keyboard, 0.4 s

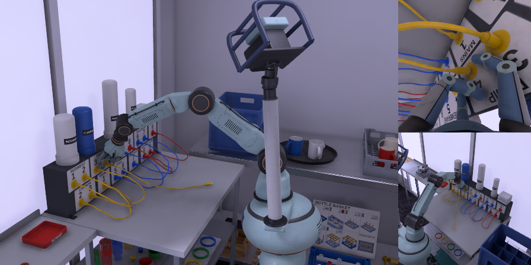R -402 746 1688, -39 86 32, -82 -49 31, 42, tips 0 28 102, 33 4 144, -26 5 144. Base. Camera 889, 1 33 94, 100 -2 0

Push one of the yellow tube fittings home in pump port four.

> index -13 -4 0
